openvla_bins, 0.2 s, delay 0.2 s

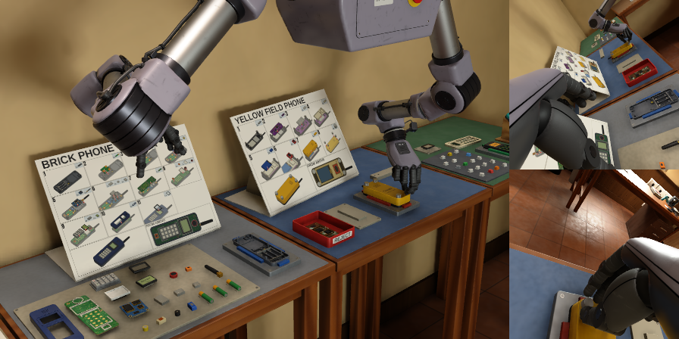R 436 53 1785, 3 93 36, 31 34 -89, 12, tips 15 32 124, 21 59 126, 5 59 125, -11 40 66, -27 38 59. L -209 -20 1387, 16 88 45, -64 45 -63, 96, tips 15 12 123, 26 -105 124, 5 -106 125, -16 -106 122, -40 -102 103. Base. Camera 767, -3 -93 -36

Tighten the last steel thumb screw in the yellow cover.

128 128 128 128 135 131 21 128 128 128 129 131 128 128 126 128 128 128 128 128 128 128 128 128 128 128 128 128 255 128 128 128 128 128 128 128 128 128 128 128 128 128 128 128 128 128 128
